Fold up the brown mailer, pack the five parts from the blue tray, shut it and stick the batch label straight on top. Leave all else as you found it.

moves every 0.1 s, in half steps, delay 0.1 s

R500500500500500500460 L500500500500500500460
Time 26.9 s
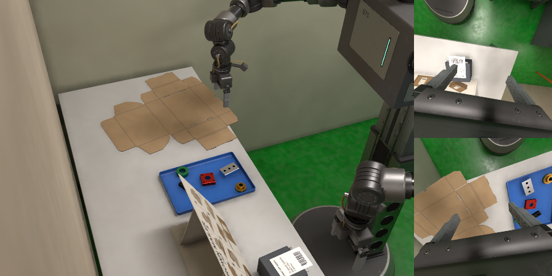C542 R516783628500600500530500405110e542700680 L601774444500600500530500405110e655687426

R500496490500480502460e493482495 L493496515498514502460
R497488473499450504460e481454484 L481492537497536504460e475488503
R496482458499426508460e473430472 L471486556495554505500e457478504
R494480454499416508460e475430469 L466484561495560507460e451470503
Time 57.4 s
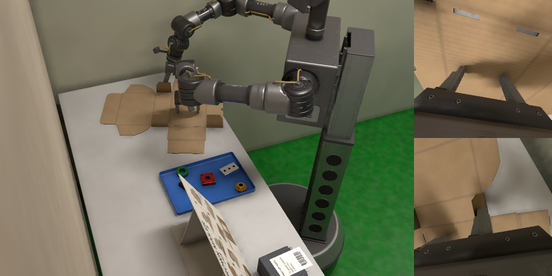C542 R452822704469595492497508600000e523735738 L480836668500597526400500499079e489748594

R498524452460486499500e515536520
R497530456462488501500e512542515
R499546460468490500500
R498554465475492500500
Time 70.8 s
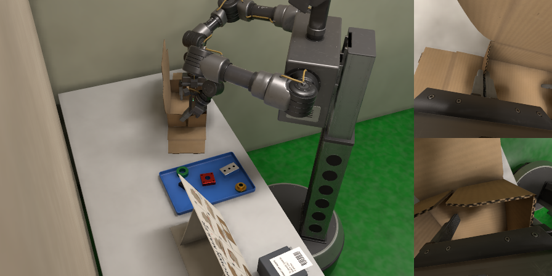C542 R487837692500599488600501500110e525744740 L474826643439579499498500600002e494729608

hold
R503516501486500490496
R503514501473500488500
R503514503464500487500
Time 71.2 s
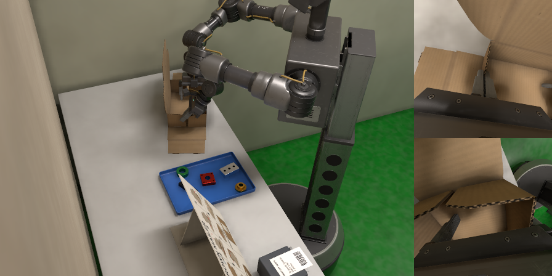C542 R487836692500599484600500500110e526744741 L475826643440580499499500600002e493729608

R503514503464498487500
R503514503464498487500
R503512503464498489500
R502514506463498490500
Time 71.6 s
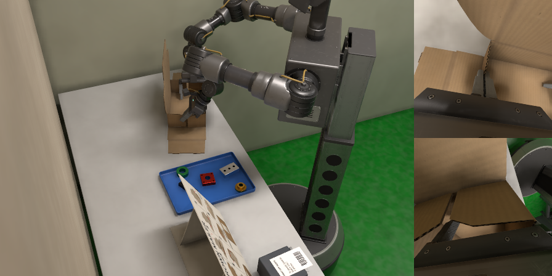C542 R486835692503592462600497501106e532748749 L475826643440580499499500600002e493729607

R501516508462498494500 L492514501501500496518
R498518511471496497500
R498520511481496500500
R499522509 L493514498
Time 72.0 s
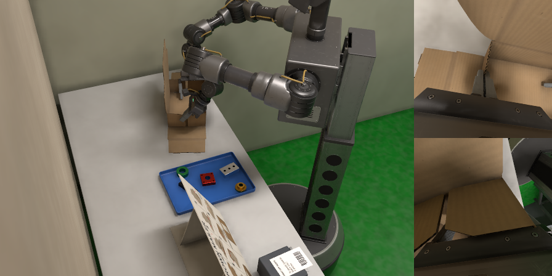C542 R487834692507586449600493501107e534751751 L474826643440580500500500600002e493729607

hold
hold
hold
hold
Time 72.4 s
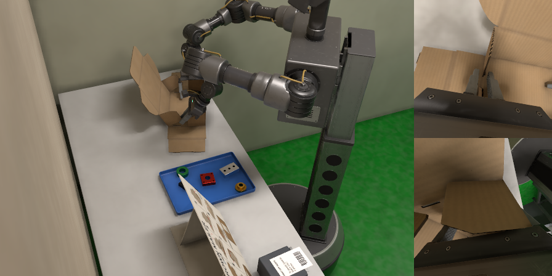C542 R486834693507585448600493502105e534751751 L474828643441580500499500600020e493730607

L499496504
L510468505
L521436505
L530414507e522410520
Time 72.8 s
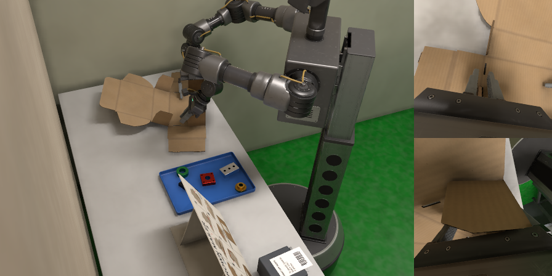C542 R486834693507585447600493502105e534751751 L475824643441581500499500600020e493728607

L529416498499500498480e524404515
L518436462497500491500e506410475
L507466417498498482500e479436421
L496500387498498475500e459466383
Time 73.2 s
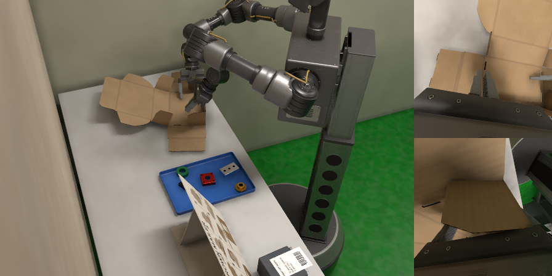C542 R486834693507584447600493502106e534750751 L481810639443582499499500600000e496712607

L496524381499498473500
L496540385496498472500
L497544389496498472500
L497548389497498473500
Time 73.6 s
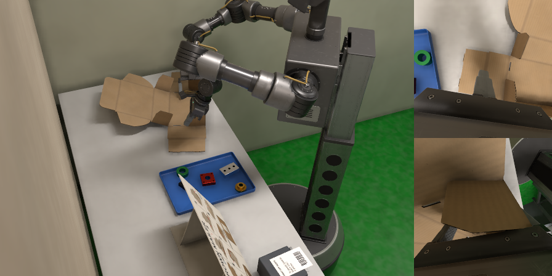C542 R486834693507585447600493502106e534750751 L481813617458591498498501600000e488709584

L497556395497498473500e482552358
L497578418497498473500e487584377
L497592448498498475500e492596412
L498572475498498484500
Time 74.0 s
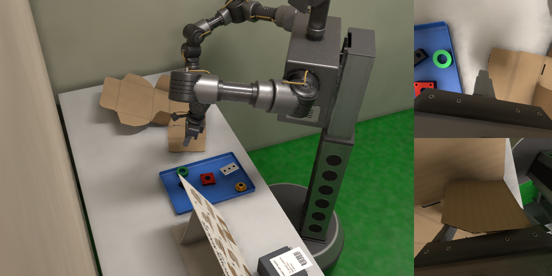C542 R486834693507585447600493502106e534751751 L481825599474597497497503600000e484719558

L497534492
L497506503499500498500
hold
hold
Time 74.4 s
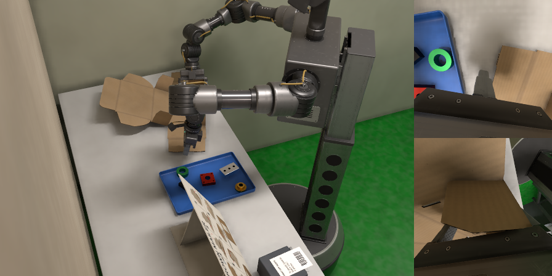C542 R486834693507585447600493502106e534751751 L481832596479598496497504600000e484728552

L495464529
L494428555501500497500
L494412587
L496428599
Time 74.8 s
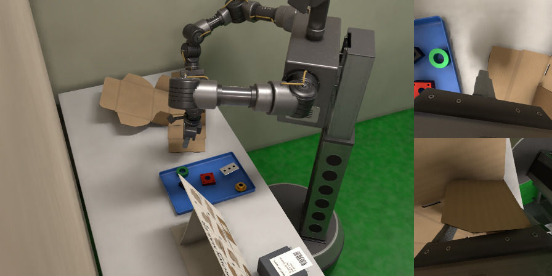C542 R486834693507585447600493502106e534751751 L480823602480598497497503600000e484723555

L495446612e506460597
L495460618501500497500e510468602
L496468622
L495472625
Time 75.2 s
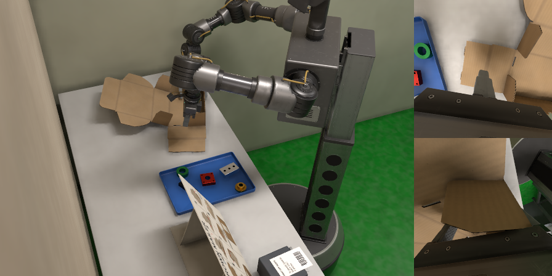C542 R486834693507585447600493502106e534750751 L480813623481598497497502600000e485715572

L492484623
L489496627502500499500
L489510625
L487524619502500499500
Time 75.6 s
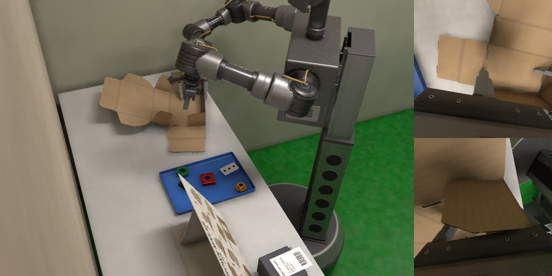C542 R486834693507585447600493502106e534750751 L479810646481598498497502600000e489714592

L483558591502500499500
R503522501494500502500 L479592560502500499500
R503524501505498502500 L477616531502500499500
R502526499518498504500 L477618519502500499500e512586530
